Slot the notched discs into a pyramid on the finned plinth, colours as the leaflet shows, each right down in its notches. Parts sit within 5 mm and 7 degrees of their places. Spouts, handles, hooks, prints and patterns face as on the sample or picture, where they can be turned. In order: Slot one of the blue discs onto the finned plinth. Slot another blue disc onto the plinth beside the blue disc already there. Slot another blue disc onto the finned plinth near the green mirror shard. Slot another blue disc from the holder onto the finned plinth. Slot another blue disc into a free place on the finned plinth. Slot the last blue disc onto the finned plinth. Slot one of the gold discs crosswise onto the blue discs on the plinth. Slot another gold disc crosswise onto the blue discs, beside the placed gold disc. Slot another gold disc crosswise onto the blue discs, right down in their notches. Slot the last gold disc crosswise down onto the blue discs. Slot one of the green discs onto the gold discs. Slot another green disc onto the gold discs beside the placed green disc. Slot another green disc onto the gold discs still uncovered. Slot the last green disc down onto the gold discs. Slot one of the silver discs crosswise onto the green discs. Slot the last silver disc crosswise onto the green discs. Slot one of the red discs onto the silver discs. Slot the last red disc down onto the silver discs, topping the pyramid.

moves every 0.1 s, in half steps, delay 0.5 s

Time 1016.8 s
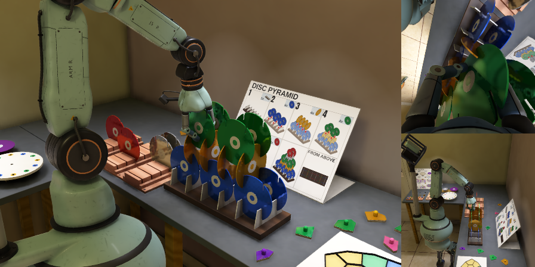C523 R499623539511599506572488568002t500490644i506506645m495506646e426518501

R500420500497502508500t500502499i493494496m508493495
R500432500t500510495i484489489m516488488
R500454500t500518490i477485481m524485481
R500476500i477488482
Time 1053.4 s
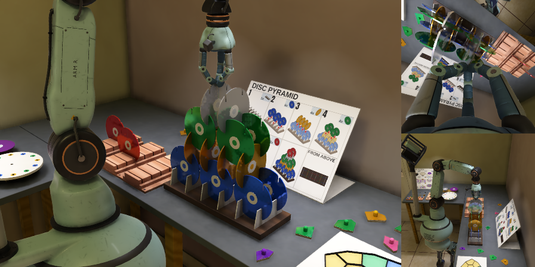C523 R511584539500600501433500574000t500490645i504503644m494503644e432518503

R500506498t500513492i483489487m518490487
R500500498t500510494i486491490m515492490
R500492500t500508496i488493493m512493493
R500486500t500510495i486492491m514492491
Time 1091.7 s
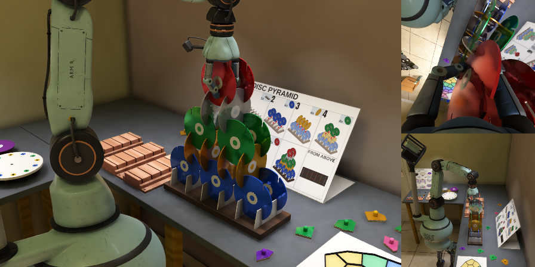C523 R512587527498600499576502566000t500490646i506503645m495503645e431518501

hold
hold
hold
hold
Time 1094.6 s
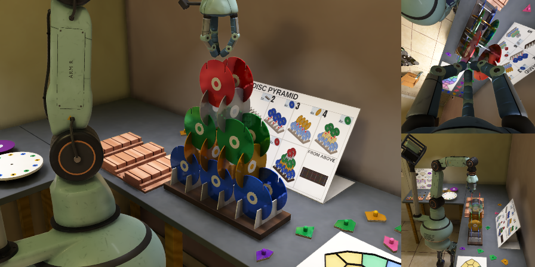C523 R511560528500600500574500567006t500490646i510506646m490506647e431518501

Rt500505497i494496496m507496496
hold
Rt500505498i495497497
R500502500
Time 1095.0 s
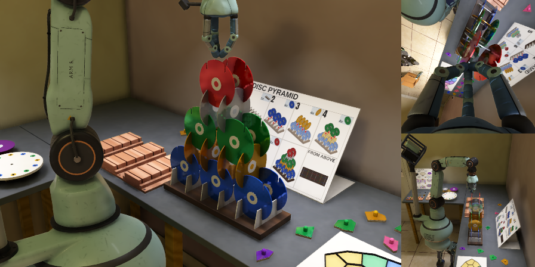C523 R511561528500600500574500567000t500493647i507505648m493504648e431518501

R498508500
R498514500
R500518500
R500518500
R502524500t500506497i492495495m508494495
R504530498m508494495
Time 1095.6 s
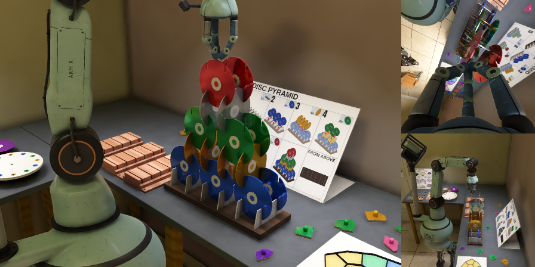C523 R511562528500600500574500567000t500493647i507504647m494504647e430518501

R506532498t500505497i490493494m509493494
R504532502t500506497i490492494m511492493
R502532506t500505498
Rt500503500i493493496m509492495
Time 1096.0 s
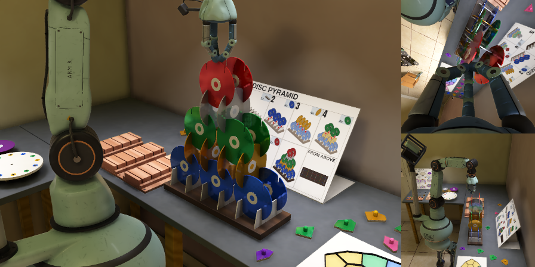C523 R510564528501600500574500567000t500496646i507505647m495505647e429517500

hold
hold
R502520504t500503500i491491494m511490493
R502508504t500503500i489490493m512489492
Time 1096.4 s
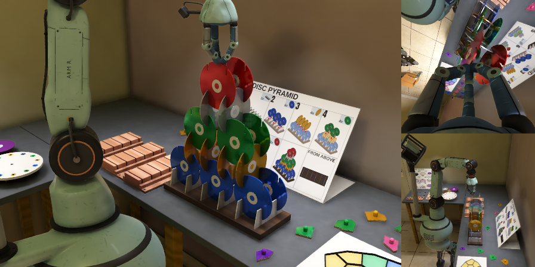C523 R511565526501600500574499567000t500497643i505506646m494506647e429517500

R502496504t500504499i488489492m513488491
R500484502i490491494m511491493
R500472500t500501500i497497498m503497498
R498466498t500492501i504501499m495502499
R496460496t500478502i515507499m486507499
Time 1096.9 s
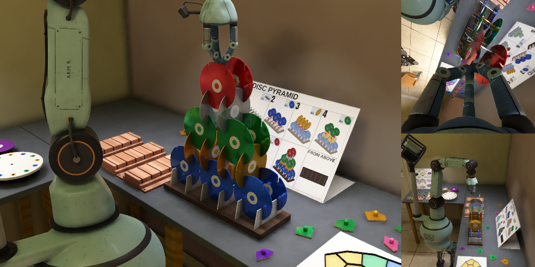C523 R511565527501600500574500567000t500499643i506508647m494507648e430518500

R492456495t500473502i519509499m482509499
R483452489t500481501i516508500
R470454482t500491500
R454462472
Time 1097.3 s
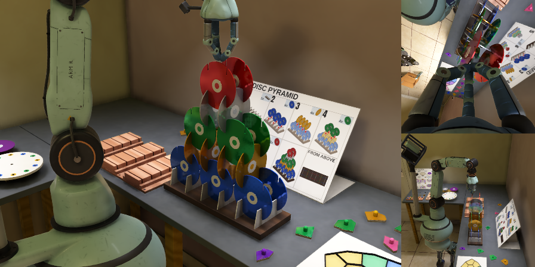C523 R511561527500600500574500567000t500497645i507507648m493506648e431518501

R439468463
R432478459i501500500
R437488463
R449494470
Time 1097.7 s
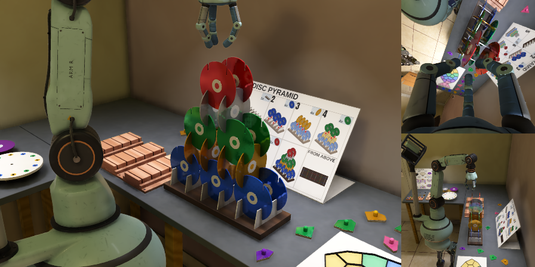C523 R508551525500600500574500567040t500471647i524514647m477514647e430517500

R462496477
R477498486
R487500493
hold
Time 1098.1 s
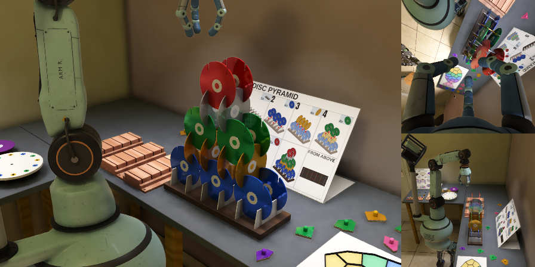C523 R495545517501600500574499567044t500470647i526515647m474516647e417518497

hold
hold
hold
hold
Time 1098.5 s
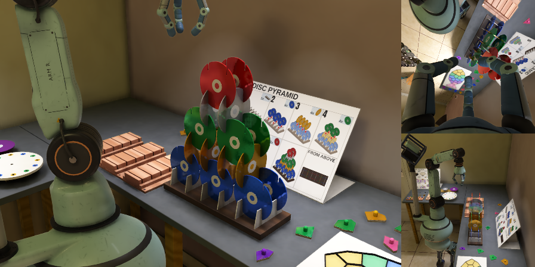C523 R488544513500600500574500567044t500470647i526515647m474516647e411518496

hold
hold
R500500498
hold
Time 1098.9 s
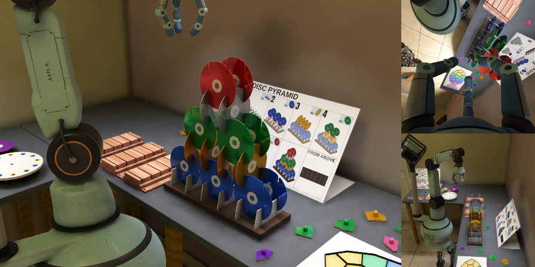C523 R488544513500600500574500567044t500470647i526515647m474516647e411518496

hold
hold
hold
hold
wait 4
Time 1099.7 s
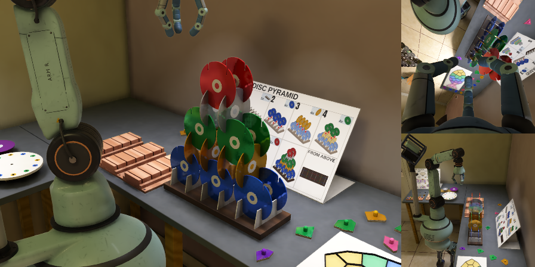C523 R488544513500600500574500567044t500470647i526515647m474516647e411518496

hold
hold
hold
hold
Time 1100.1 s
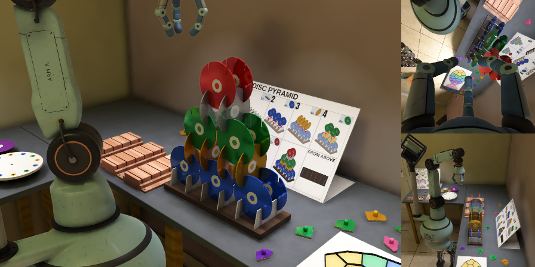C523 R488544513500600500574500567044t500470647i526515647m474516647e411518496

done
